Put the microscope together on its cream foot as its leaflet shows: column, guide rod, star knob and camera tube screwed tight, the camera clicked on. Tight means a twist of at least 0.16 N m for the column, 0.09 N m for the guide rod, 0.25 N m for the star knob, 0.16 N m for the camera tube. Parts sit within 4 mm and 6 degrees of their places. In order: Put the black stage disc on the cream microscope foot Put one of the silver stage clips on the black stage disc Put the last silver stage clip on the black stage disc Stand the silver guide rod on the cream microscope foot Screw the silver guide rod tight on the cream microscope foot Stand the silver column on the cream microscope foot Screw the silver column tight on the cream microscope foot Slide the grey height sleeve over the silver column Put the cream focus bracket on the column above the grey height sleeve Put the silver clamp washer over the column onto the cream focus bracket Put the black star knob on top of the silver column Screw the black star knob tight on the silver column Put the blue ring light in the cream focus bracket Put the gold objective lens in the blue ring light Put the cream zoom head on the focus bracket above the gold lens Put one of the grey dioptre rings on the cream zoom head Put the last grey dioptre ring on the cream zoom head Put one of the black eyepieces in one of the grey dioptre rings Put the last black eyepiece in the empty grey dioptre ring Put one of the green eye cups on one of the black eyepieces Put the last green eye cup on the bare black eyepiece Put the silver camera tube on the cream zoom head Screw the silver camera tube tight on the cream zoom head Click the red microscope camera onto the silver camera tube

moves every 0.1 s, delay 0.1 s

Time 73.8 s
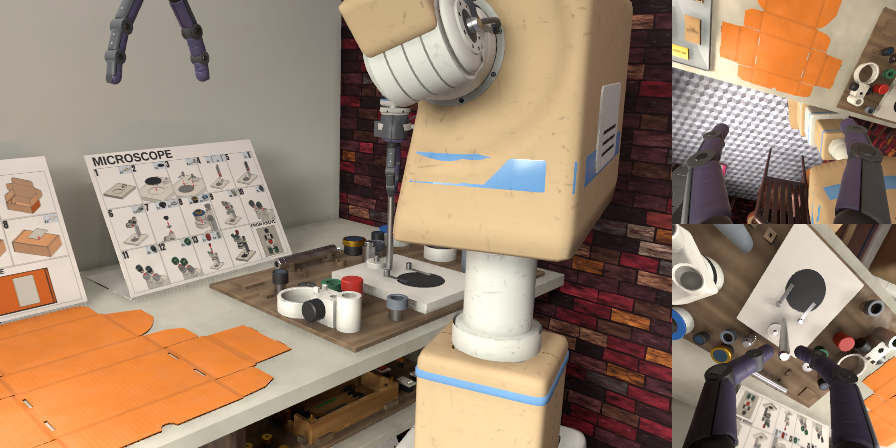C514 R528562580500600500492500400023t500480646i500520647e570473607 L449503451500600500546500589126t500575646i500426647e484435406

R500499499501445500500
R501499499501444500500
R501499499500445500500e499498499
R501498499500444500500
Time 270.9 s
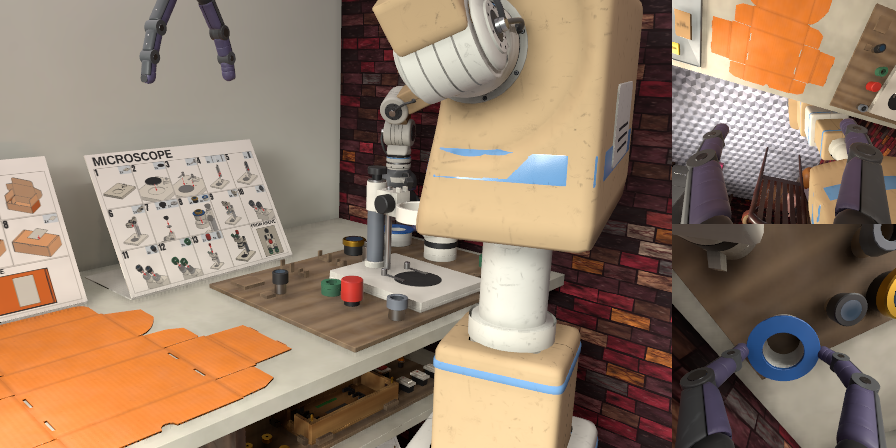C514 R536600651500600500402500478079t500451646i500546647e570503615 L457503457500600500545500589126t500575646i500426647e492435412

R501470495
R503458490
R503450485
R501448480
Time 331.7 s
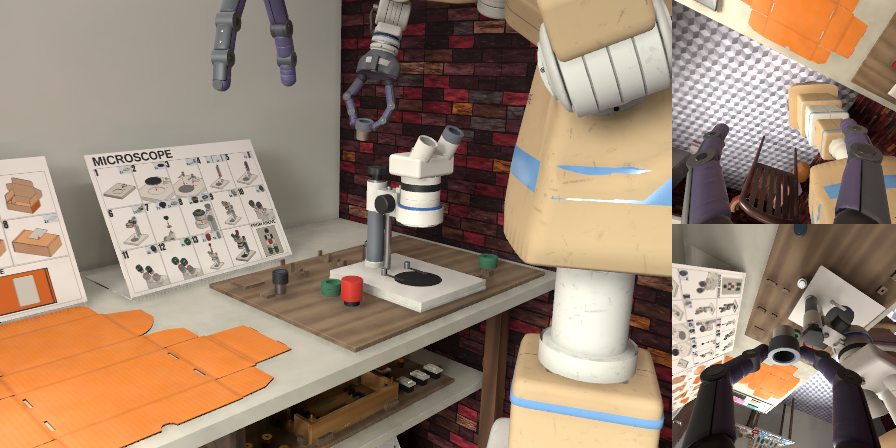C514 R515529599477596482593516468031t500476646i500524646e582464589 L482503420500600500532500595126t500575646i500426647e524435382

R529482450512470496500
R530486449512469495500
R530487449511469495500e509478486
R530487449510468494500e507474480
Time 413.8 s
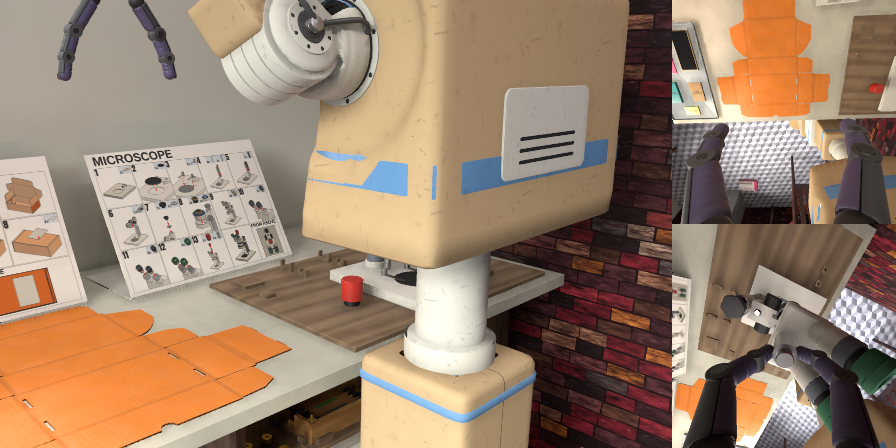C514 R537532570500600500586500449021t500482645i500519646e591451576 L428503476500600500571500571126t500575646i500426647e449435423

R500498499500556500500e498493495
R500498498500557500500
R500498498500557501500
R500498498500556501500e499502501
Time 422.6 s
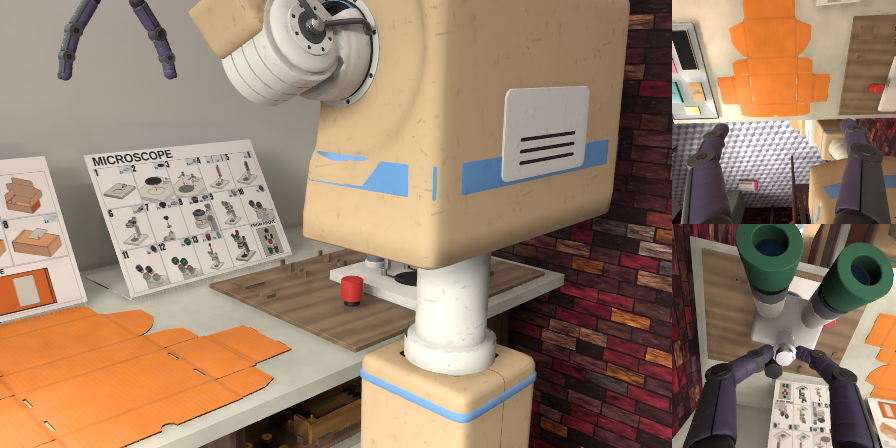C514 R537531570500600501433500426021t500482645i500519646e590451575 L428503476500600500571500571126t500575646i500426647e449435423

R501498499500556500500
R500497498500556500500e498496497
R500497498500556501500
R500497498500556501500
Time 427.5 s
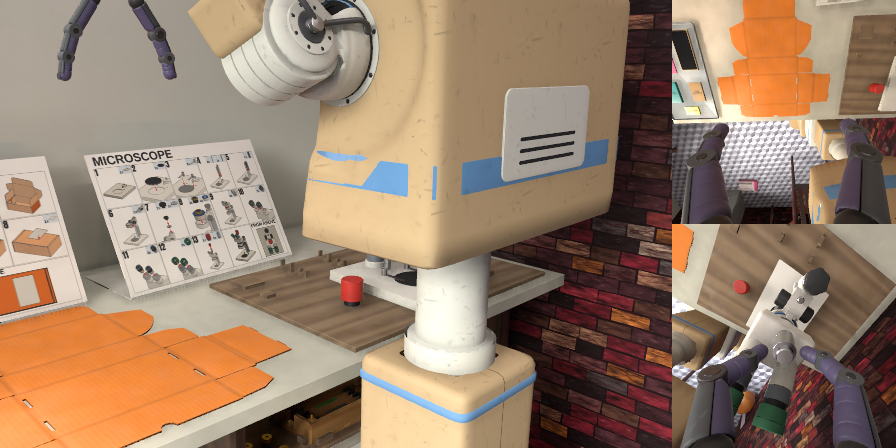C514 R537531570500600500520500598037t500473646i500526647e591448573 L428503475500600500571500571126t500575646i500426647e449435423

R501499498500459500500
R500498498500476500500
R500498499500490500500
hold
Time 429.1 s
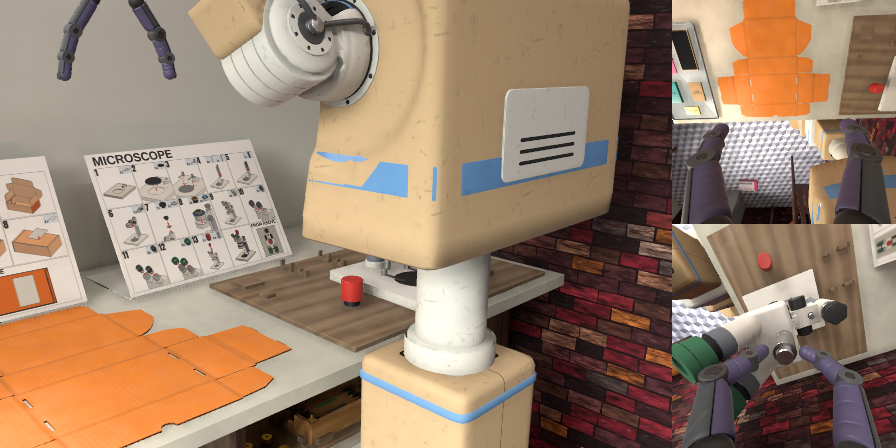C514 R537531570499600500464499593032t500475646i500524647e591447572 L428503475500600500571500571126t500575646i500426647e449436423

R500499499500510500500t500504501i500495500
R500499499500516500500t500504501i500499500
R501499499500523500500t500505500
R501499499500529500500t500509496i500485495
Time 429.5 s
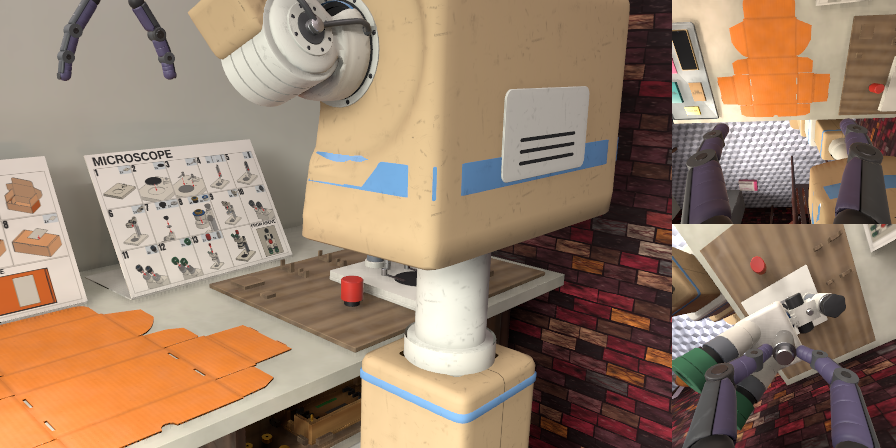C514 R537531570500600500481500598026t500479647i500522647e591448573 L428503475500600500571500571126t500575646i500426647e449436423

R501501499500536500500t500519491i500470486
R500503499500540500500t500527486i500458476
R500505499500542501500i500460477
R500505499500539501500
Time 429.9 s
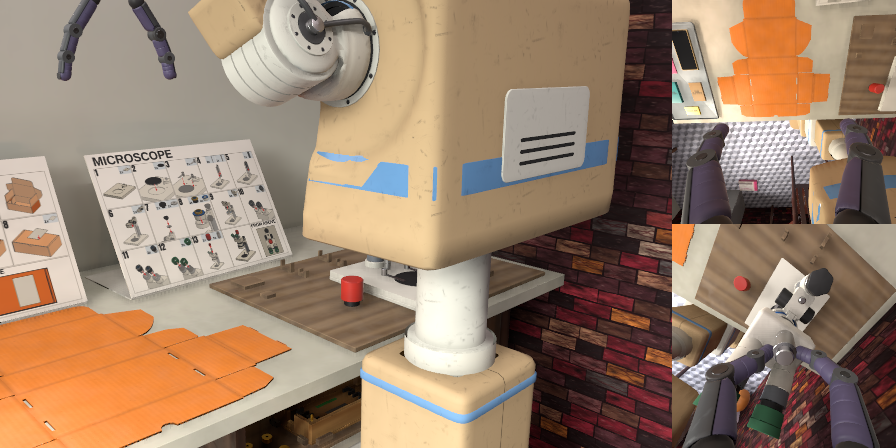C514 R537532570500600500532500595021t500482645i500519646e591449574 L428503475500600500571500571126t500575646i500426647e449436423

R501505500500535500500i500461478
R501504500500528500500
R501504500500523500500
R501504500500518500500
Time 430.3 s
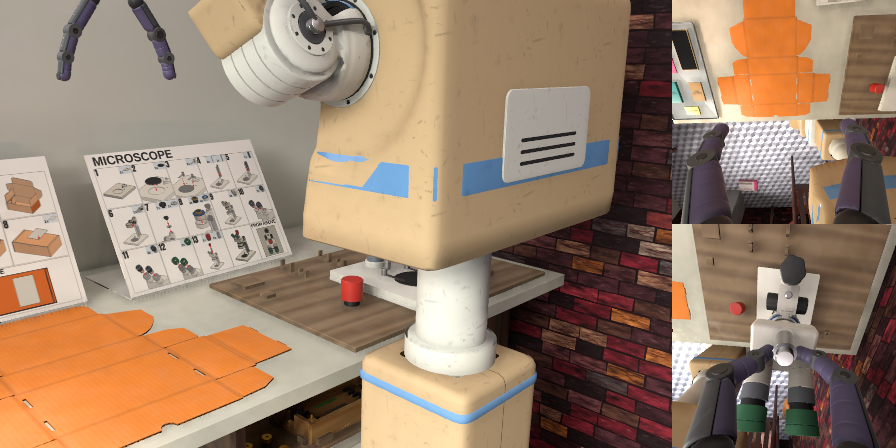C514 R537532570499600501571500570020t500482645i500519645e591450575 L428504475500600500571500571126t500575646i500426647e449436423

R501504500500517500500
R501504500500516500500
R502504500500517500500
R502504500500516500500
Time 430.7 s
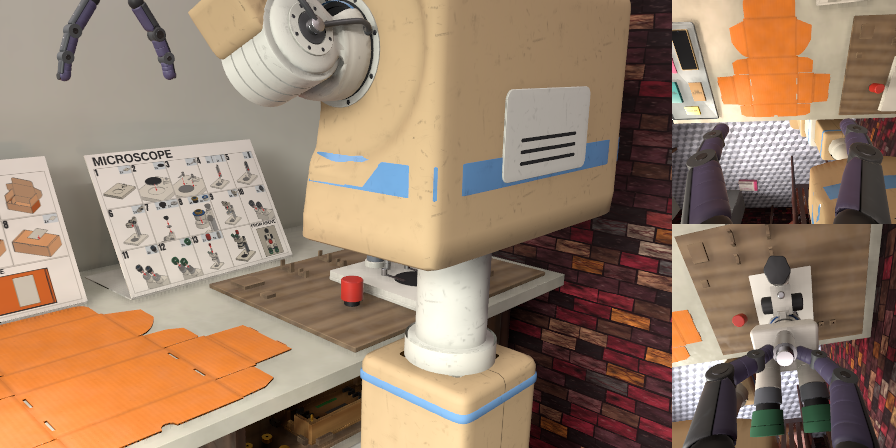C514 R537532570499600501586500551020t500482645i500519645e590451576 L428503475500600500571500571126t500575646i500426647e449436423

R502504500500516500500
R502504500500516500500
R502504500500517500500
R502505500500517500500
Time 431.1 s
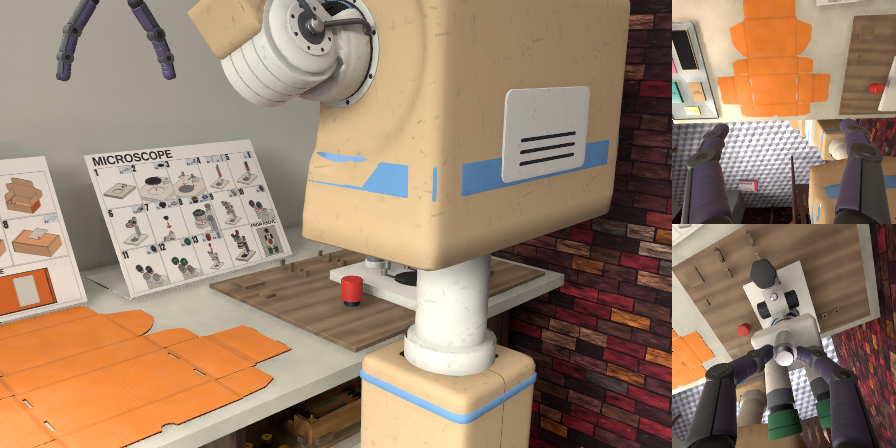C514 R537532570499600501595500530020t500482645i500519645e591452576 L428504475500600500571500571126t500575646i500426647e449436423

R502504500499517500500
R502504500499516500500
R502505500500516499500
R502504500500517499500
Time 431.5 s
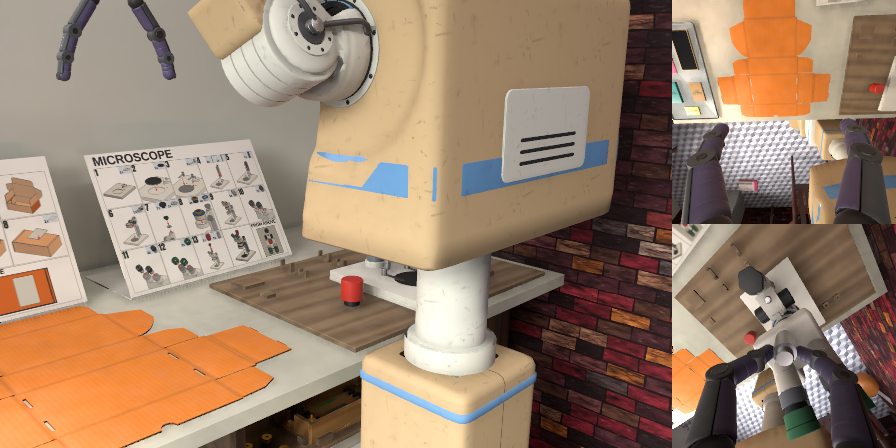C514 R537532570499600500600501507020t500482645i500519645e591452577 L428503475500600500571500571126t500575646i500426647e449436423

R502504500500517500500
R502504500500516500500
R502504500500516500500
R502505500500517500500
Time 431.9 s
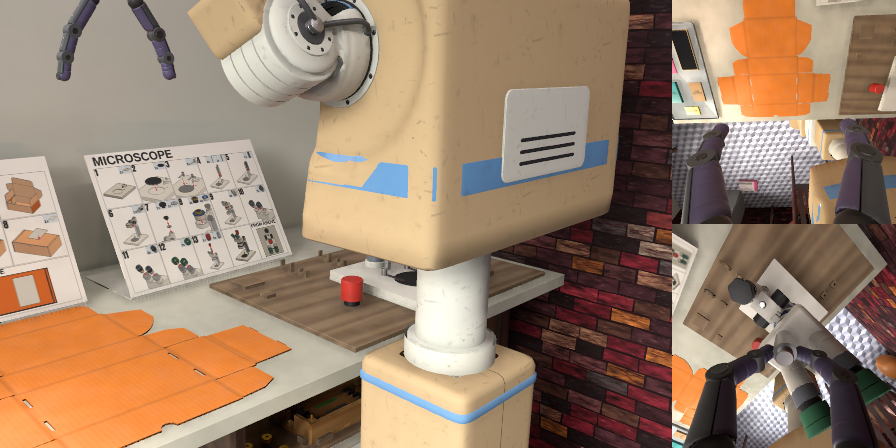C514 R537532570500600501599501483020t500482645i500519645e590453577 L428503475500600500571500571126t500575646i500426647e449436423

R502505500500517500500
R502504500500516500500
R502504500500516500500
R502504499500514500500
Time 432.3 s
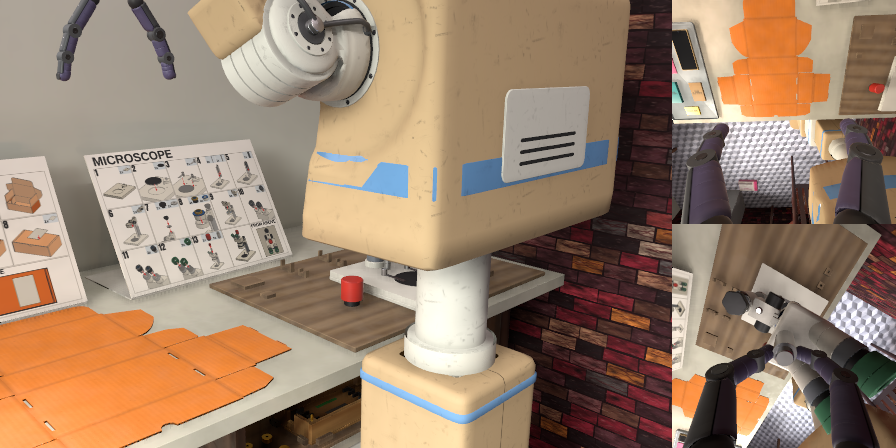C514 R536532570499600501592501460020t500482645i500519645e590453577 L428503475500600500571500571126t500575646i500426647e449436423

R501499500500500500500
hold
hold
hold
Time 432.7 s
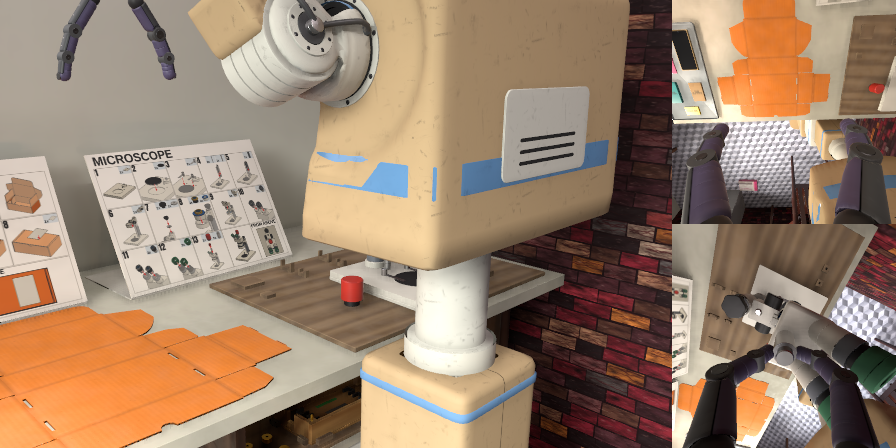C514 R536532570499600501590501457020t500482645i500519645e590453577 L428503475500600500571500571126t500575646i500426647e449436423

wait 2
R501501499500502500500
R501502499500506500500
R501503499500509500500
R501504500500511500500
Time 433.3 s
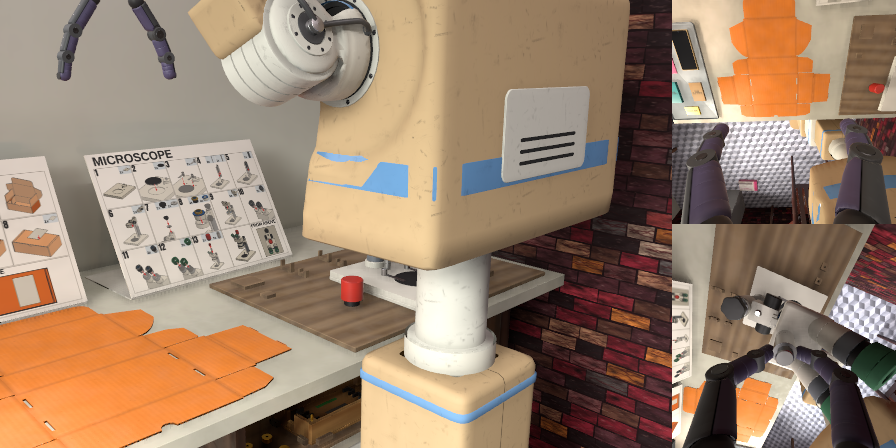C514 R536532570499600501588501452020t500482645i500519645e590454577 L428503475500600500571500571126t500575646i500426647e449436423

R501504500500509500500
hold
hold
R501499500
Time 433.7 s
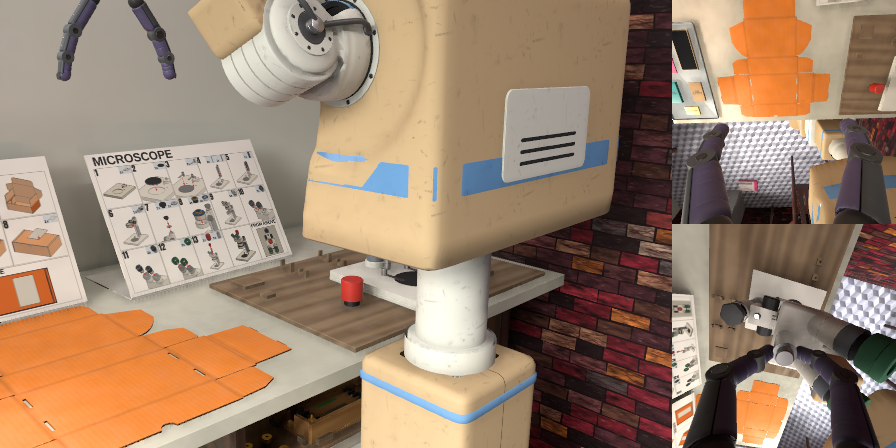C514 R536532570499600501583501444020t500482645i500519645e590454578 L428503475500600500571500571126t500575646i500426647e449436423

hold
hold
hold
hold
R501499499
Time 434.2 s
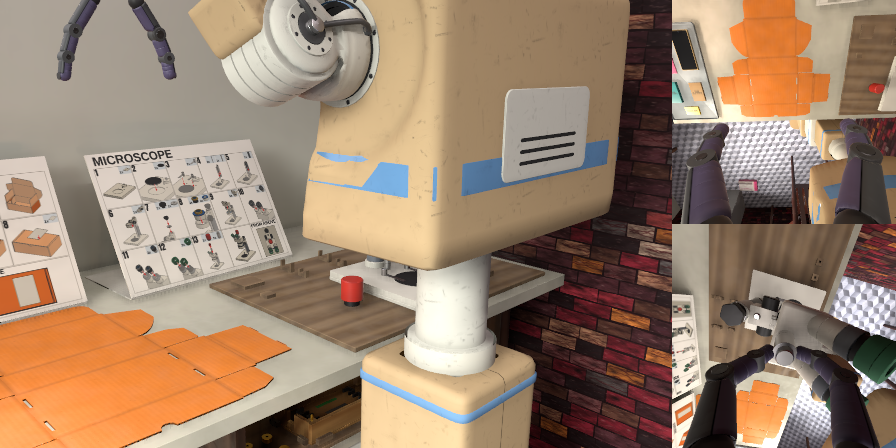C514 R536532570500600501583501444020t500482645i500519645e590454578 L428503475500600500571500571126t500575646i500426647e449436423

hold
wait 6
R501502499500516501500t500521491i500470486e500494495
R501504499500533501500t500507498i500489497e501489492
R501504499500548501500t500499500i500501500e499493495
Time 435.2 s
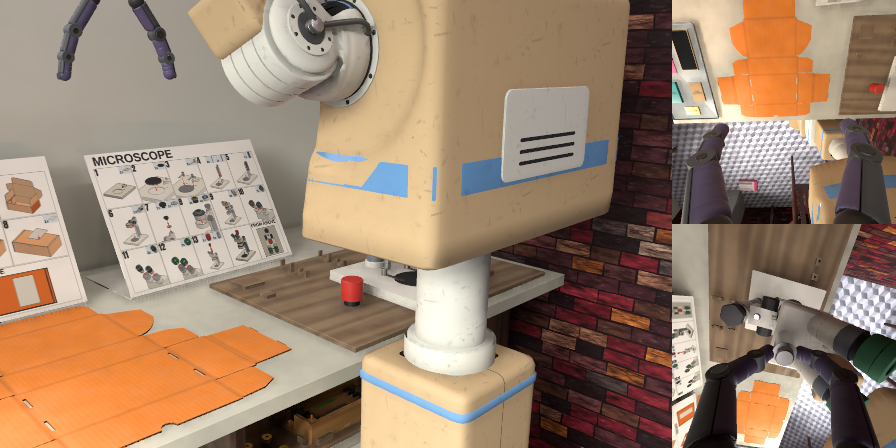C514 R536532570499600501579501439021t500482645i500519645e590453577 L428503475500600500571500571126t500575646i500426647e449436423

R501504499499555500500t500497500i500503500e498501500
R502502500499559500500t500495500i500505500e498504503
R502500499499559501500t500494500i500506500
R502498499500558501500i500504501
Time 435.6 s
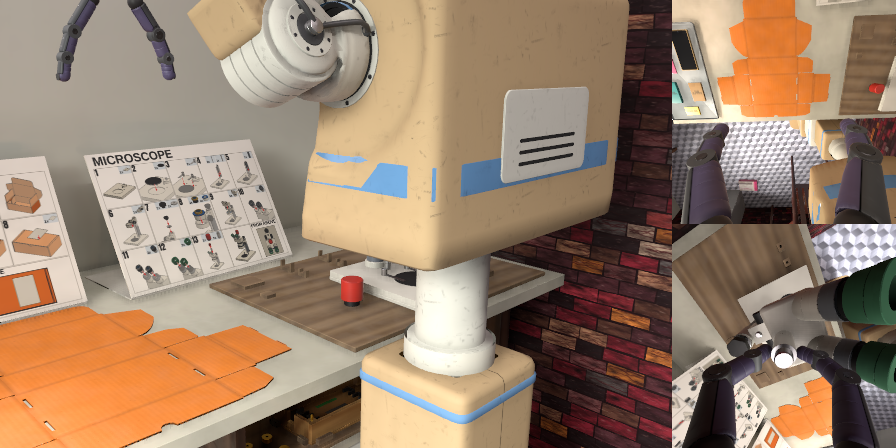C514 R536533570499600501518501402028t500478645i500522646e590452576 L428504475500600500571500571126t500575646i500426647e449436423

R501499498500557500500e498502502
R500499499499553500500
R500499499499543500500e499494496
R501499499500526501500t500500501
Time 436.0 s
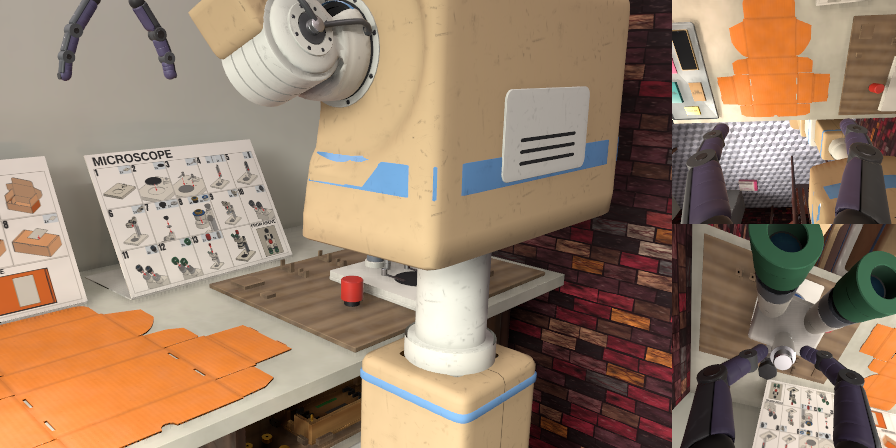C514 R537533570499600501443500418037t500473645i500526647e590453577 L428503475500600500571500571126t500575646i500426647e449436423

hold
R501498498500502500500
R500498499
hold
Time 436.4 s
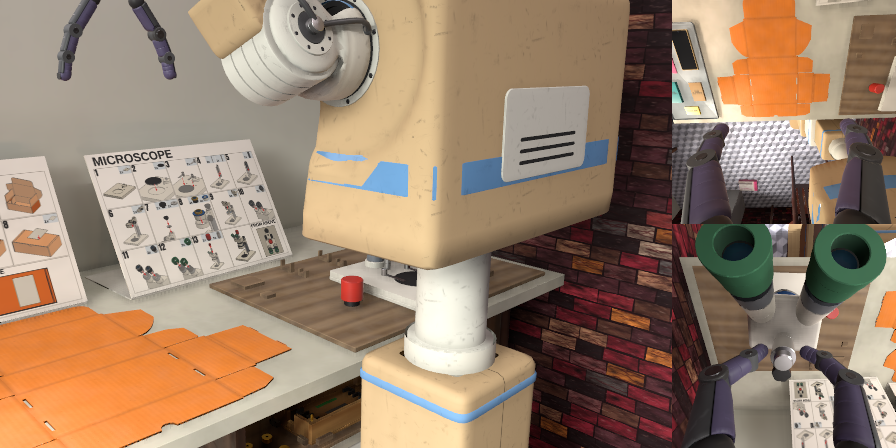C514 R537533570499600501426500433037t500473646i500526647e591451576 L428503475500600500571500571126t500575646i500426647e449435423

Rt500494500i500505500
Rt500483500i500517500
Rt500472500i500528500
R501498499t500469500i500535500
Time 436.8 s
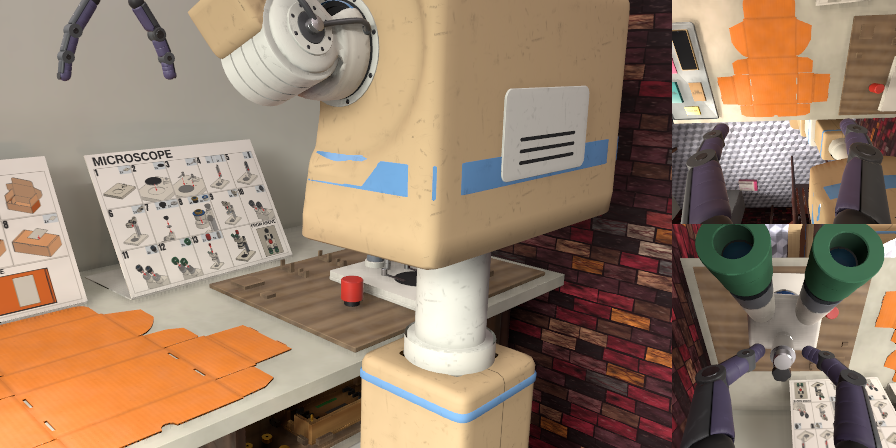C514 R537533570499600501426500433049t500466647i500532647e590451576 L428503475500600500571500571126t500575646i500426647e449435423

hold
Rt500486499
hold
hold
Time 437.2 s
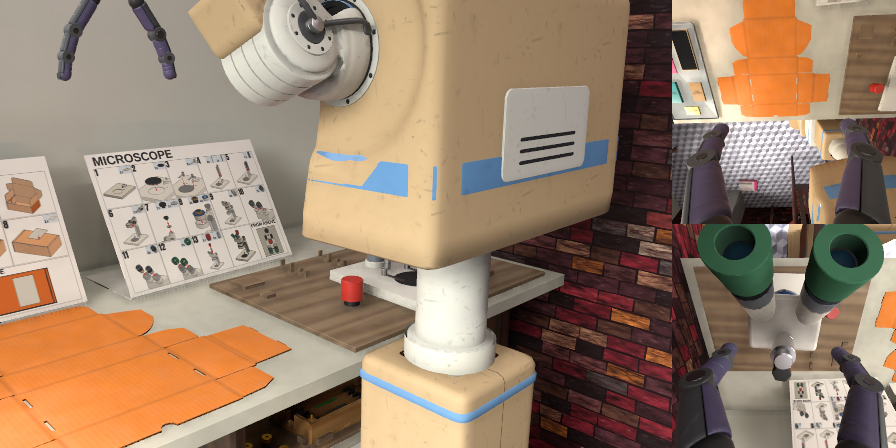C514 R537533570499600501426500433114t500435647i500566647e590451576 L428503475500600500571500571126t500575646i500426647e449435423

Rt500501500
Rt500501500
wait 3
R501498499
R501497499
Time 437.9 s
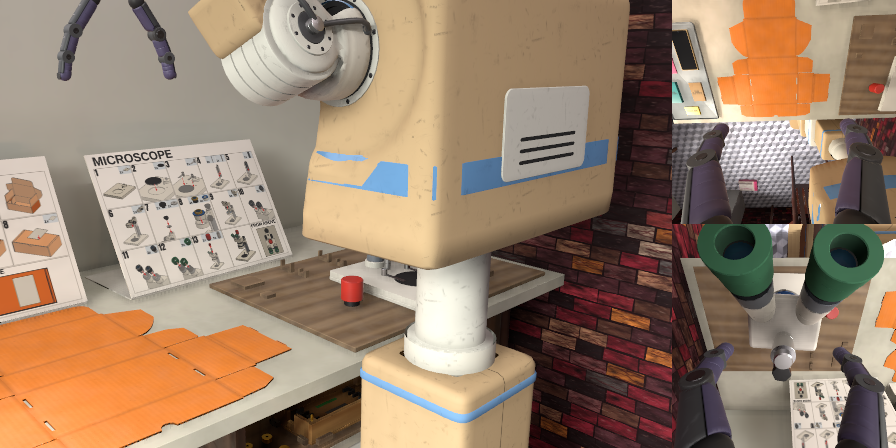C514 R537533570499600501426500433118t500432646i500567647e590451576 L428503475500600500571500571126t500575646i500426647e449435423

hold
R501498498
R504499494
R508501491499499500500
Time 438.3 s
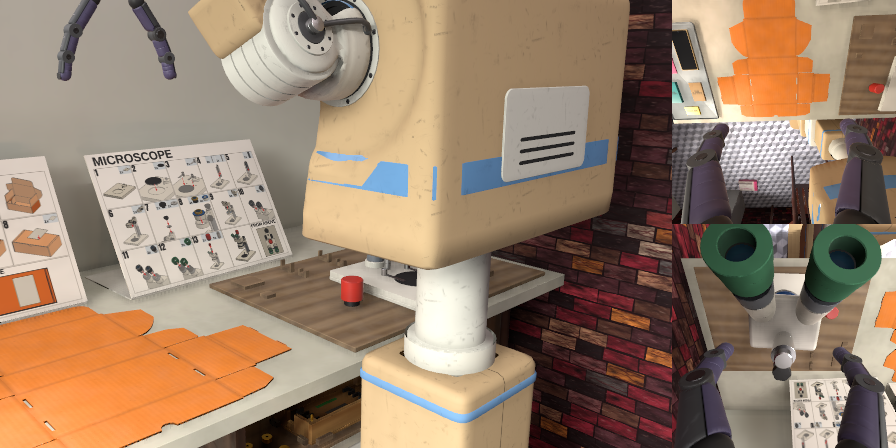C514 R537533570499600501426500433118t500432646i500567647e591451575 L428503475500600500571500571126t500575646i500426647e449435423

R510505490
R509509491
R506514493
R503517495e495506504
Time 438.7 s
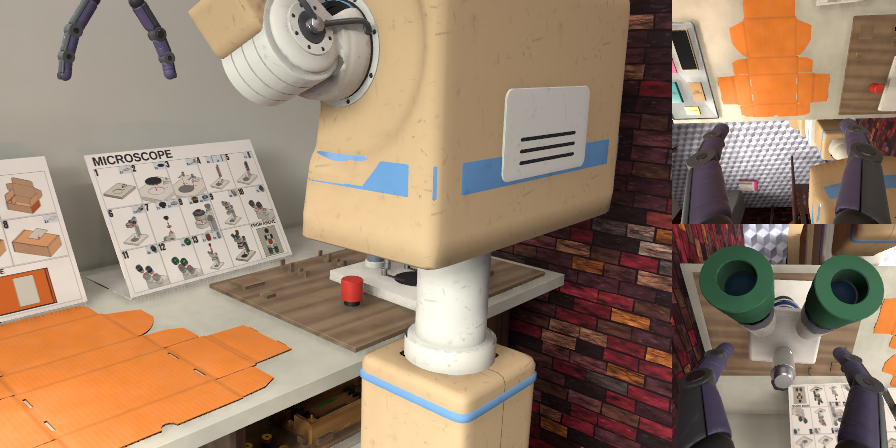C514 R540536566499600500426499432118t500432646i500567647e593452576 L428503475500600500571500571126t500575646i500426647e449435423

R501519498e493506505
R501519499
R501512499
hold
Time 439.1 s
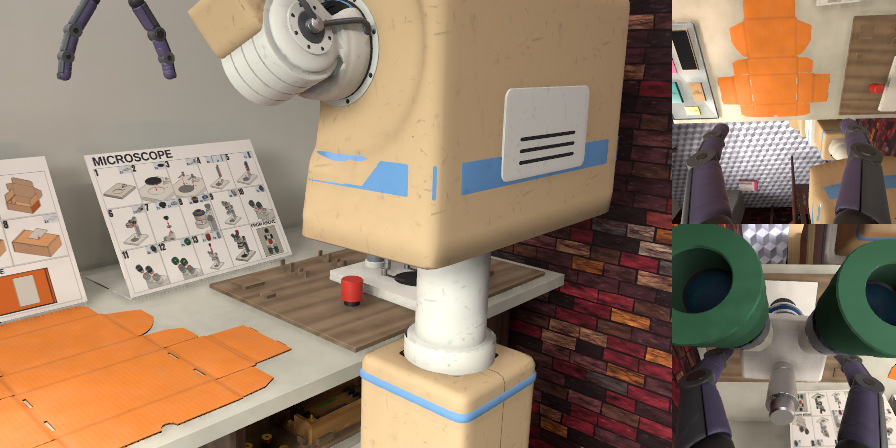C514 R541544566500600500427500432118t500432646i500567647e591455578 L428503475500600500571500571126t500575646i500426647e449435423

hold
hold
Rt500505500i500496500
hold
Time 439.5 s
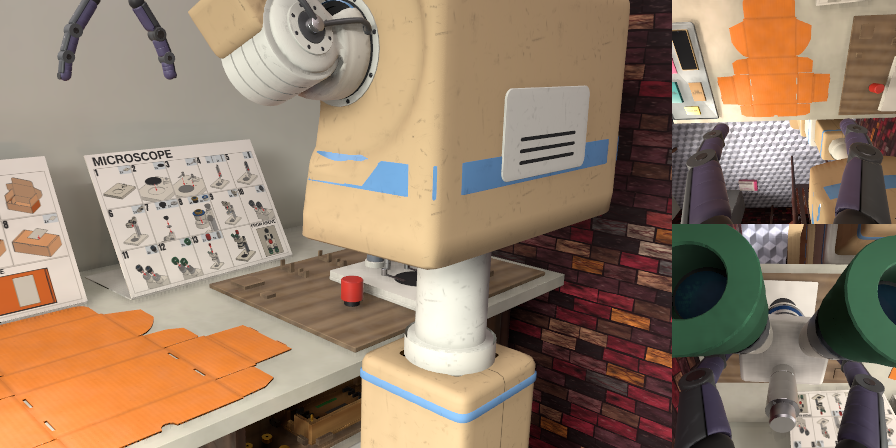C514 R541544566499600500426499432117t500433646i500567647e591455579 L428503475500600500571500571126t500575646i500426647e449435423

Ri500496500
Rt500502500i500496500
Rt500502500
Rt500502500i500496500
Rt500503500i500496500
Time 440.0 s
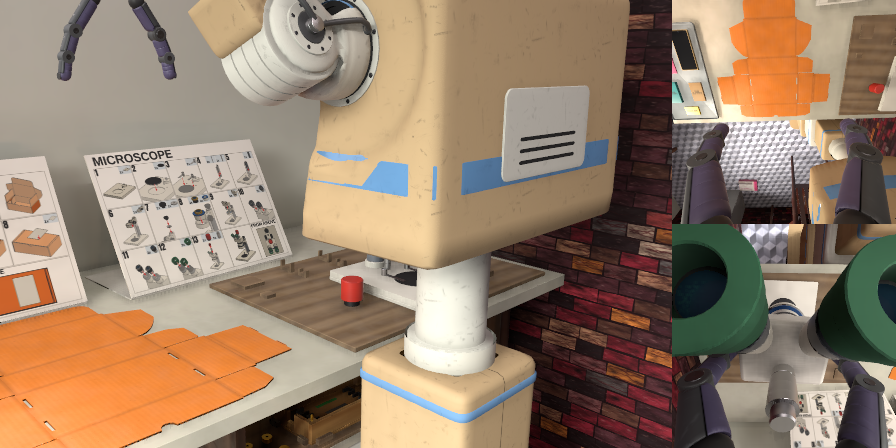C514 R541544566499600500426499432104t500439646i500560647e591455579 L428503475500600500571500571126t500575646i500426647e449435423

Rt500503500
Rt500501500i500502500
Rt500511501i500481501
Rt500525501i500460498
Rt500537498i500445491
Ri500447491
Rt500538496i500446489
hold
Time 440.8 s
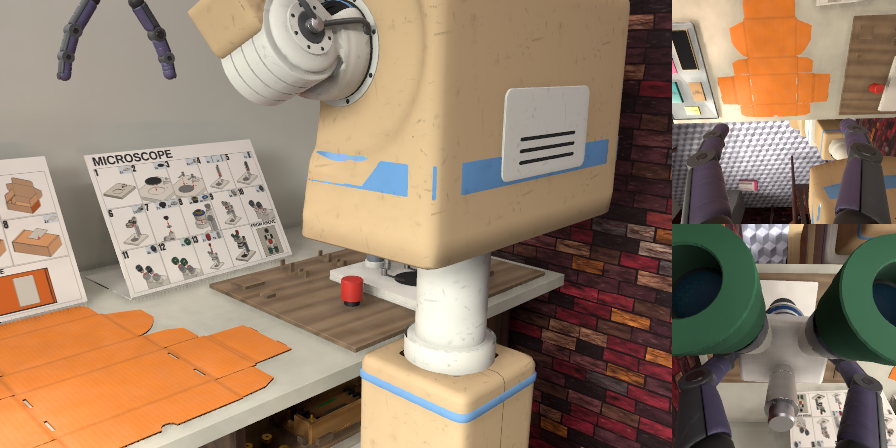C514 R541544566500600500426500432097t500443647i500556647e591455579 L428503475500600500571500571126t500575646i500426647e449435423

R501498499500499500500
R502498499
R502499500500498500500
R502499500500498500500
R502498500500498500500
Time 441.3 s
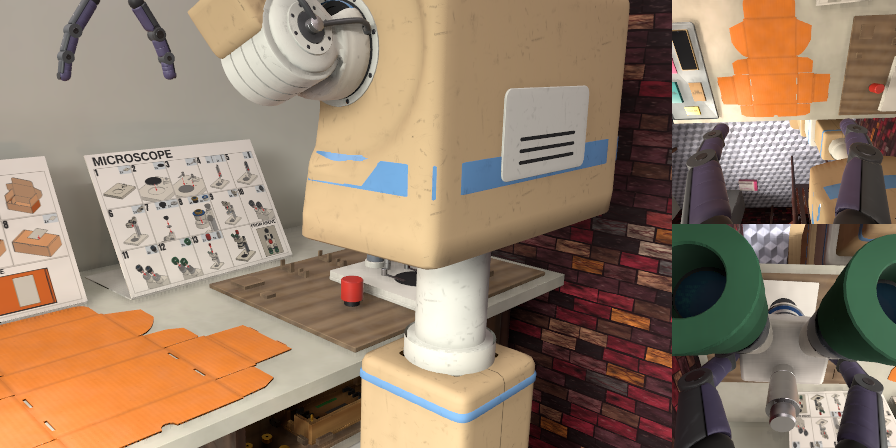C514 R541544566500600500428500431097t500443646i500557647e591456579 L428503475500600500571500571126t500575646i500426647e449435423

R502498500500498500500
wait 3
Rt500518500i500471499
Rt500501500i500500501
Rt500498500i500502500
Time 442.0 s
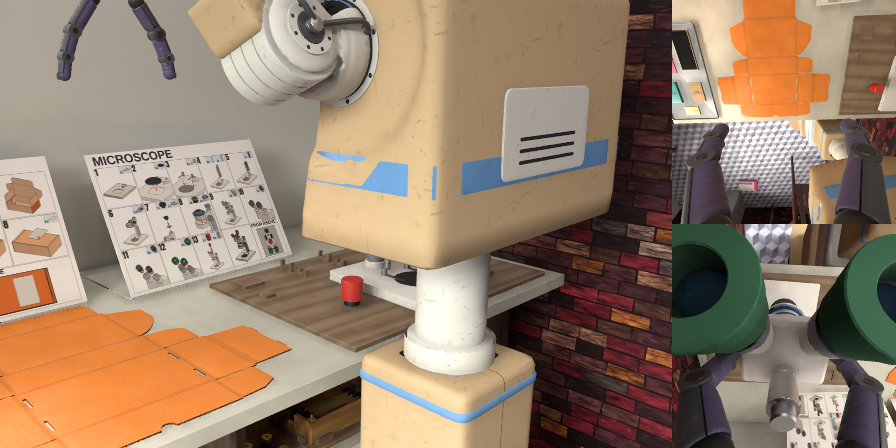C514 R541544566500600500429500430097t500444646i500558647e592456579 L428503475500600500571500571126t500575646i500426647e449435423

Rt500496500i500503500
Rt500488499i500508500
Ri500510500
Rt500494500i500505500
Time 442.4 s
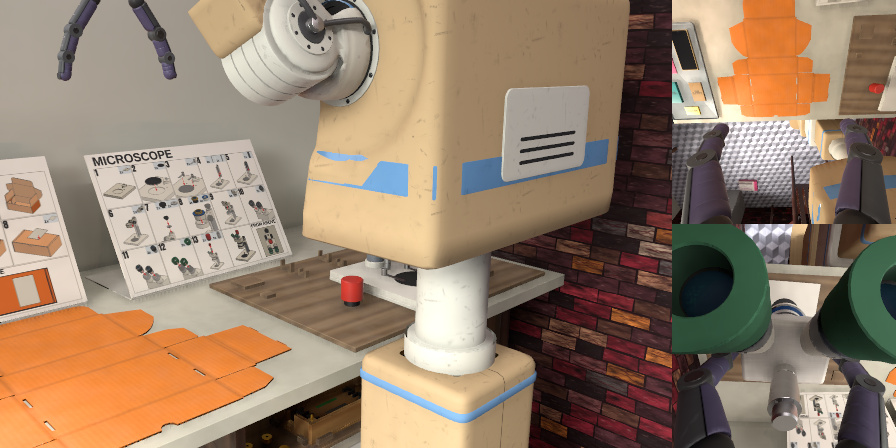C514 R541544566500600500429500429109t500437646i500563647e592456579 L428503475500600500571500571126t500575646i500426647e449435423

Ri500499500
Rt500501501
R501498499t500501500
R501493499
R501486498
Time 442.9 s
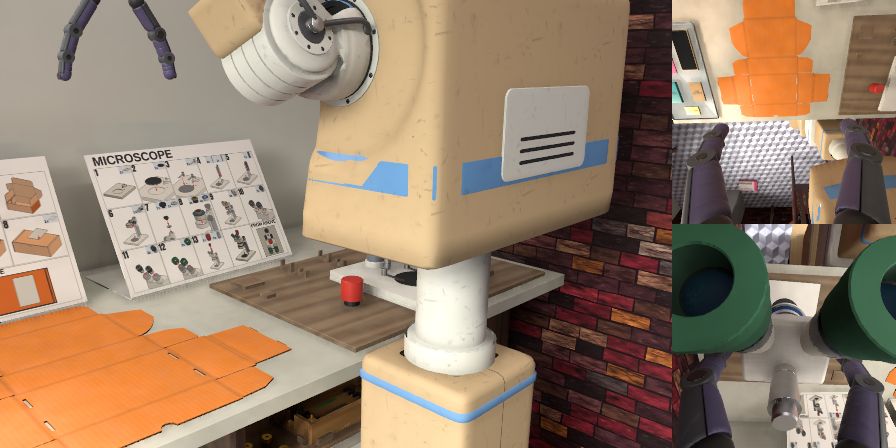C514 R541544566500600500429500429118t500432646i500567647e592456579 L428503475500600500571500571126t500575646i500426647e449435423

R500477498
R500468499
R500462499
R501462498e505483484
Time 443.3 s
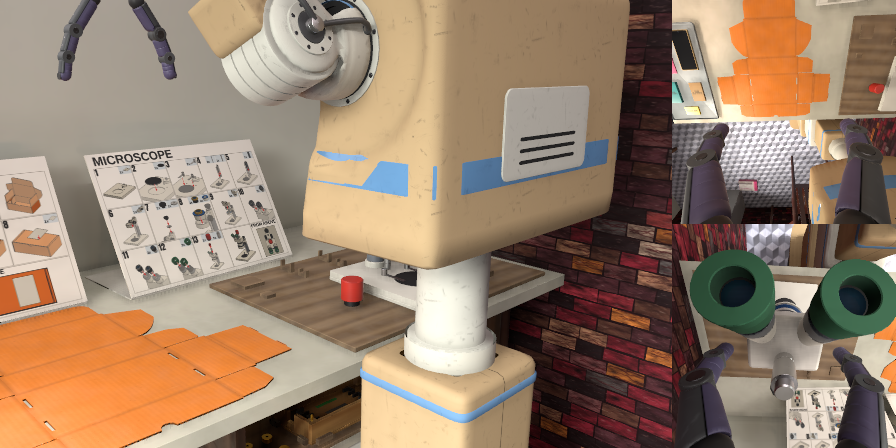C514 R541535566499600500429499429118t500432646i500567647e594452576 L428503475500600500571500571126t500575646i500426647e449435423

R501466498
R501474499
R500483499
hold
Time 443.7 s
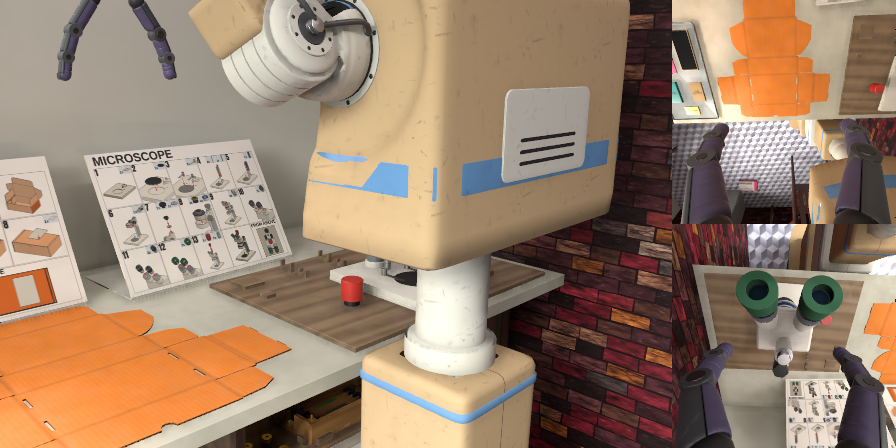C514 R541522566499600500429499429118t500432646i500567647e597447571 L428503475500600500571500571126t500575646i500426647e449436423

hold
hold
R494496493t500511500i500489500
R486493486
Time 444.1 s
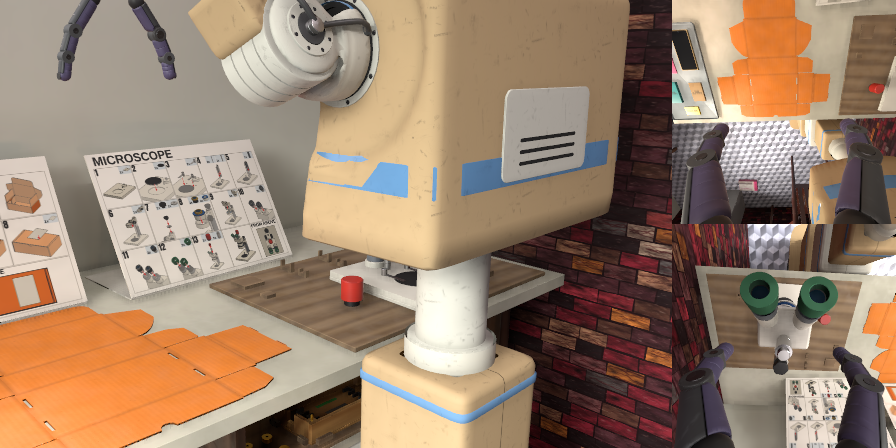C514 R541520566500600500429500429118t500432646i500567647e597446570 L428503475500600500571500571126t500575646i500426647e449436423

R475493477t500509500i500490500
R468498470500501500500t500505500i500490500
R465510469t500504500i500489500e460495494
R464522471t500505500i500489500
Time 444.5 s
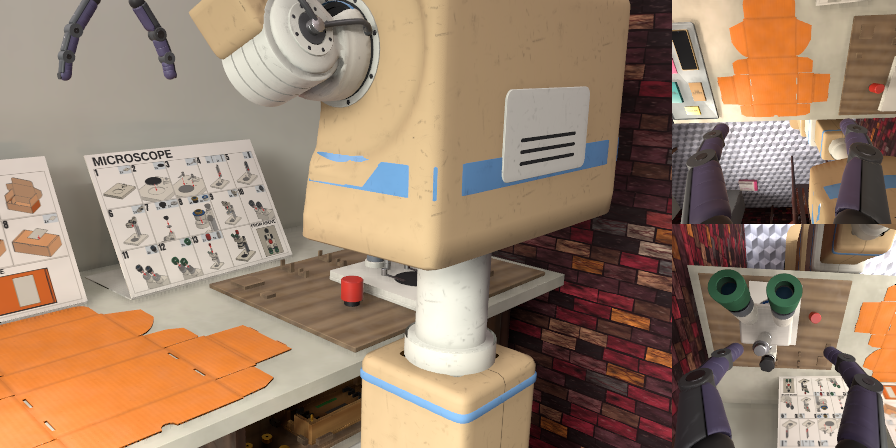C514 R532519558500600500429500430093t500444646i500554647e587443568 L428503475500600500571500571126t500575646i500426647e449436423

R467533475t500507500i500489500
R471539479t500508500i500490500
R473543482t500508500i500495500
R473543482t500508500i500496500
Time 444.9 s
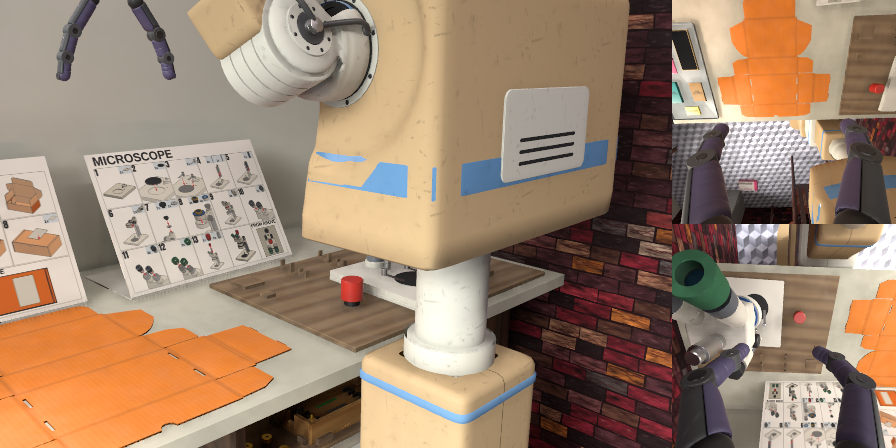C514 R519531548501600500429501430071t500452646i500540647e569445567 L428503475500600500571500571126t500575646i500426647e449436423

R473543482t500507500e456522496
R474542483500501501500t500501500i500492499
R474544483t500509498i500481496
R476544485t500503500i500501500
